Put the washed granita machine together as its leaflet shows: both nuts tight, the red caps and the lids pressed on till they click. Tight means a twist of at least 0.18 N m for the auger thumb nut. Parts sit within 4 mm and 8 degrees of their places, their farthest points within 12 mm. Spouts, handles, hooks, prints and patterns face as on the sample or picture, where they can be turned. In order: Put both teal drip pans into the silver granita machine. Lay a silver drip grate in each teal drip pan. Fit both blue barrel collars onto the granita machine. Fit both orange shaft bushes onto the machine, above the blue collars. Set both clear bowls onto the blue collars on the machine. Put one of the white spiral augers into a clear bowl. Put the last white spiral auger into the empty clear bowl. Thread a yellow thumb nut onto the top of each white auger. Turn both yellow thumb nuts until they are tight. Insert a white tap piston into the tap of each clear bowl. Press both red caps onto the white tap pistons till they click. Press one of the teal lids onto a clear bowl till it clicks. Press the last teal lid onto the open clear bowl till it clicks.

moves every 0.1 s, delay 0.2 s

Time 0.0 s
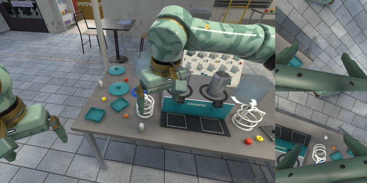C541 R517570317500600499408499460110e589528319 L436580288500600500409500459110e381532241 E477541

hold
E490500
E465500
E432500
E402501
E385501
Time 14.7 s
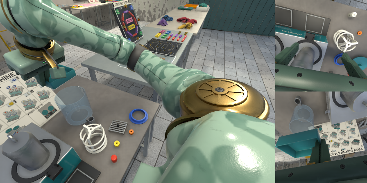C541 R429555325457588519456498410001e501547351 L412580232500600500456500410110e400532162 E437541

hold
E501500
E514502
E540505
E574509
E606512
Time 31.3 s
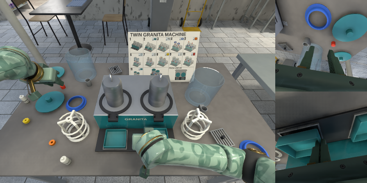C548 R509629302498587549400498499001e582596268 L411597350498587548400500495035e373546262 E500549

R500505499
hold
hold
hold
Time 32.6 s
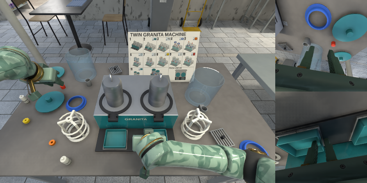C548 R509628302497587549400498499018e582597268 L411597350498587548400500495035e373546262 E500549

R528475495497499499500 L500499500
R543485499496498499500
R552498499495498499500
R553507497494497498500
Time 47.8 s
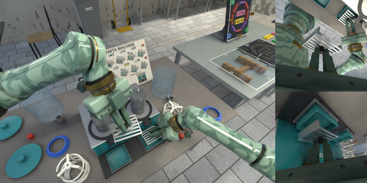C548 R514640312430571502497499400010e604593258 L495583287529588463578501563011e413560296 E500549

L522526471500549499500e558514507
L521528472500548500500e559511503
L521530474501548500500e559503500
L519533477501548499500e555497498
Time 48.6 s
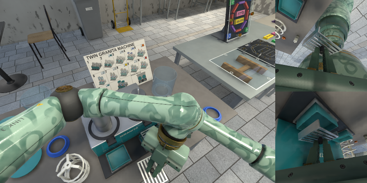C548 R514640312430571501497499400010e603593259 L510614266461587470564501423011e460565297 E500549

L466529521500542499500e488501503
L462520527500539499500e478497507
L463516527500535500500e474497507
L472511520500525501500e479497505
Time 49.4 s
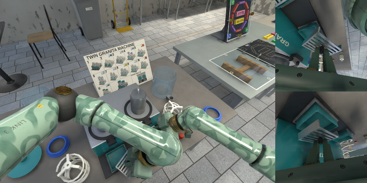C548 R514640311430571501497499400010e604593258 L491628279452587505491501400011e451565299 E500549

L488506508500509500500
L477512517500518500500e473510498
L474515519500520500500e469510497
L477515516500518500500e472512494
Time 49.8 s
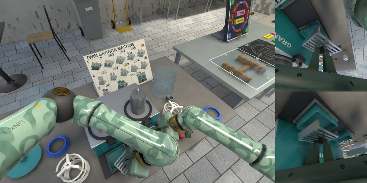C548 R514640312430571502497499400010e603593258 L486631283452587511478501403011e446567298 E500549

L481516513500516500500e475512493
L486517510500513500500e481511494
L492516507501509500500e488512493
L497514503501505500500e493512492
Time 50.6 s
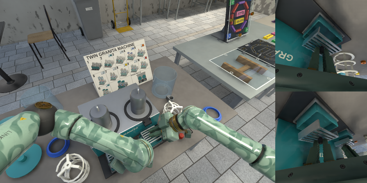C548 R514640312430571502497499400010e604593259 L477642290457587525451501413011e433576293 E500549

R500504499499499500500 L501503501499499499500
R499509498 L501506502
R499509499500499500500 L500507501
R500508499 L500507500
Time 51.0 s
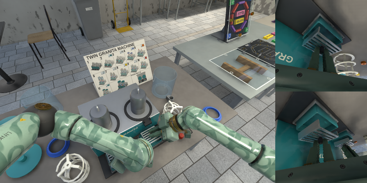C548 R514642311430571500498498400010e603593259 L477643290458588523451500413011e433577292 E500549

R500507499 L500507499
R500507500 L500507499
R500508500 L500508500
R500509499 L500509500
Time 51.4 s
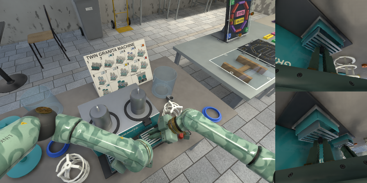C548 R514646311430571500498499400010e602594258 L477647290458588524451500413011e433579291 E500549

R500508499 L500508499
R500506500 L500506500
hold
hold
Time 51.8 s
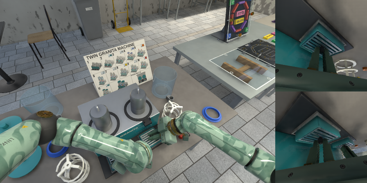C548 R514649311430571500498499400010e600595257 L477650291458587524451500413011e433582289 E500549

R500501500500500500517 L500501500500500500517
hold
hold
hold
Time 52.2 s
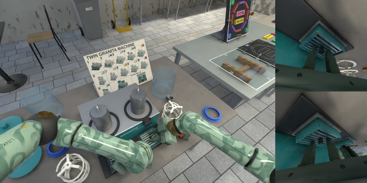C548 R514650311430571500498499400027e600595257 L477651291457587524451500413028e433582289 E500549

L501498499
L504489497
R501498500 L508478495500500500540
R507490499 L513469495500500500540
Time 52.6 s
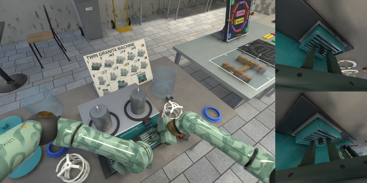C548 R514649311430571500498499400027e600595257 L479647290458587524451500413029e434581290 E500549

R514482499500500500540 L517464498500501500540
R518478500502499499540 L522461507500502500540
R521477500506498497540 L524459515500503501527
R526478498510496494540 L520456523500504501500e515467514
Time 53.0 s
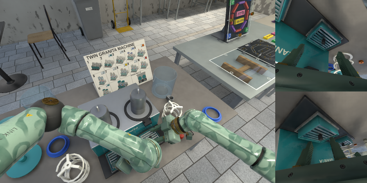C548 R519643311430572501499500400067e606592257 L485634290459588525450501414108e441570297 E500549

R532480497514494492527 L511455529501505499500
R538483496518492489500 L490459531505502496500
R544485495522490485500 L470462531509498493500
R549487497525488482500 L457468527512495490500
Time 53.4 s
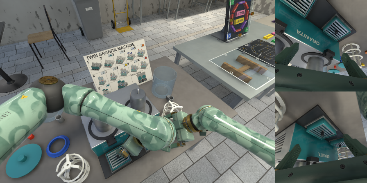C548 R535634310441580514510524403109e617583252 L487613303463588531446507416110e441556303 E500549

R553489500527487479500 L450473524514493487500
R554492505527486476500e523472477 L447477522514490484500e422506475
R553494509526485474500 L447479521514487482500e422514462
R553495513524485472500 L445483522514485480500
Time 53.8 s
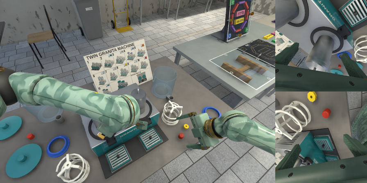C548 R556630311460585535536549421109e630570242 L469603312475587543457530415110e411552298 E500549

R553495515523485471500 L443486522514482478500
R551496518522486470500 L442492522513479476500
R548497521520488470500 L443497523512477474500
R545500523517490472500 L445505524511476473500
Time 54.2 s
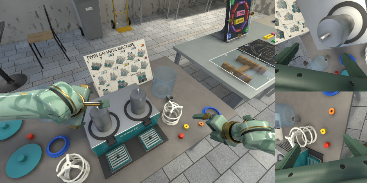C548 R579629317486580559573548451109e635560236 L445597322490583555495555417110e381556273 E500549

R542503525514491474500 L446513524511474472500
R537506525512493476500 L449523522510473471500
R532508523510495480500 L452532518509472471500
R526511521507497484500 L456538505509472471500
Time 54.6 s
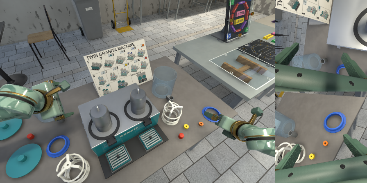C548 R597629328506567574593524472109e635561236 L422602332500575567548558435110e367550250 E500549

R521514520506498486500 L460540489509473471500
R514516518505498489500 L470537470508474473500
R509517515503499492500 L481530456507476476500
R506517513502500496500 L491521451507480479500
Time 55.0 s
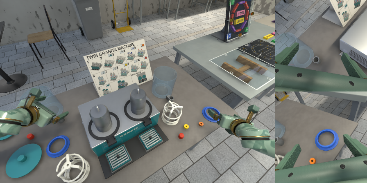C548 R606635336515557581597506478109e632568237 L406617328500565576588535470110e365547238 E500549

R503515510 L497515452506483481500
R501509506 L500513455506486483500
L500513459505488487500
L500514461503491491500
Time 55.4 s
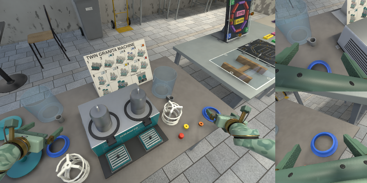C548 R607641341517555582598502478109e628575239 L403625308497557582599510496110e363544232 E500549

L500516465502494494500
L500520475
L499524487
L499523498500499500500
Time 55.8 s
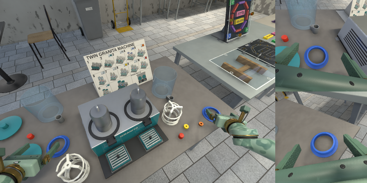C548 R607641341517555582598503478109e628575239 L403632294495554584600500506110e364547230 E500549

L499518506
L500509507
hold
L500500500
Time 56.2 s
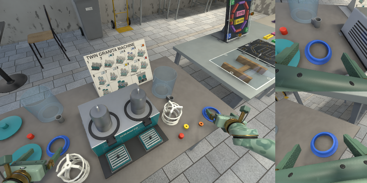C548 R607641341517555582598503478109e628575239 L403640295494554584600500507110e365554230 E500549

hold
R500501501 L500501501
R501508506 L499508506e502506506
R503517512 L498516513500501500500
R505526518500500499500 L498525520
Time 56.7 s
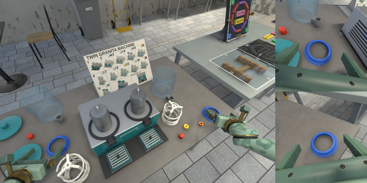C548 R607642341517555582598503478109e627576240 L403641295494554584600500507110e366555231 E500549

R505530521 L498530522
R503524517 L499525518
R502516511 L500516511
R502508505 L500507505
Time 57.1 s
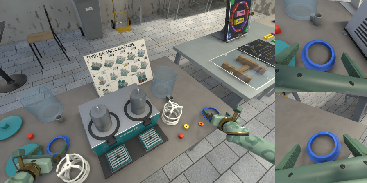C548 R609653349517555582598502478109e619584246 L402652304495554584600500506110e369565235 E500549

R501503502 L500503502
R500501501 L500501501
hold
hold
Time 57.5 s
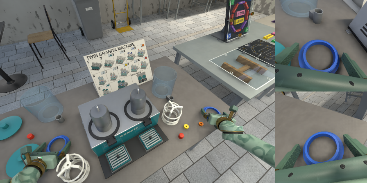C548 R609656352517555582598502478109e617586248 L402655306495554584600500506110e370567236 E500549

R500500499500500500460 L499500499500500500460
R500500499500500500460 L499500499500500500460
R500500500500500500460 L500500500500500500460
R500500500500500500490 L500500500500500500490
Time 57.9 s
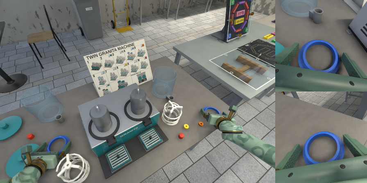C548 R609656352517555582598502478086e617586248 L402655306495554584600500506086e370567236 E500549

R500500500500500500490 L500500500500500500490
R500500499500500500490 L500500500500500500490
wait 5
R500488501 L500488499
R499475500500499500500 L500476501
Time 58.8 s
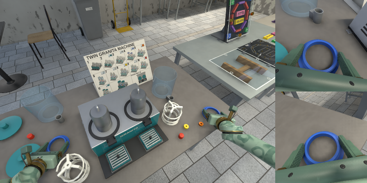C548 R609656351517555582598502478086e617586248 L402655306495554584600500506086e370567236 E500549

R493467499500498500500 L502470507500504500500
R485464499500496500500 L504468515500508500500
R475462499500494500500 L506467522500511500500
R467462498500492500500 L507468527500513500500
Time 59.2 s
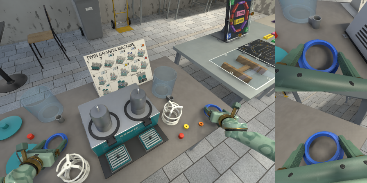C548 R607646351516555582598502480086e623579247 L402646308498555584600500502086e367558235 E500549

R462462497500491500500 L508469529501516500500
R460462497500490501500 L508469529501518500500
R458463496500488501500 L508471528500518500500
R457464496501487500500 L508473527500518500500
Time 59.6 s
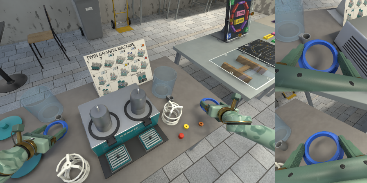C548 R593629350506555583600502492086e628571248 L406632320515554583598501481086e365549236 E500549

R456464496501487500500 L509474526500518499500
R456464497500487500500 L508476525500518500500
R455465496500486500500 L507478524500517500500
R455467496500486501500 L507478523499517500500
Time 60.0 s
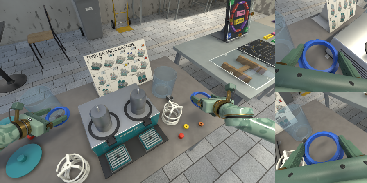C548 R574614348490555583599502511086e629567251 L409620332537554575590500456086e364547238 E500549

R454466496500486501500 L508477522499518499500
R455466495500486500500 L508477522500518499500
R455466495500486500500 L508478522500518500500
R455466494500486500500 L507479522500518500500
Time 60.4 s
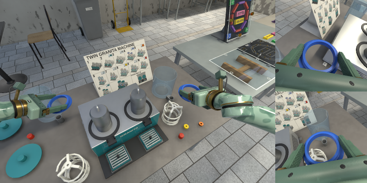C548 R554599346473555579595502531086e627565259 L412610342556555563575500434086e366551245 E500549

R455466494500487501500 L507479521500517500500
R454467494500487501500 L508478521500517500500
R453471494500487500500 L509477521499518500500
R451476494500488500500 L509477521499518500500
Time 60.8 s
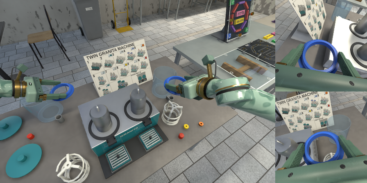C548 R532582343455555571585502552086e621563271 L416600352571554544552501414086e372555258 E500549

R449484495500490501500 L510477521500518500500
R449493494500491501500 L512476521500518500500
R454505494500492500500 L516475518500517500500
R462516495500493500500 L521474513500517500500
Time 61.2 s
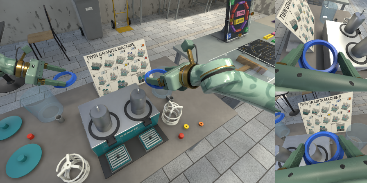C548 R513576341446555564577502564086e608564284 L419591361580554525530501405086e384553278 E500549

R477525497e483521500 L526478496500518500500
R491530498500498501500 L531483479500518500500
R498528498 L531490464499517500500
R500523498 L530493457499517500500
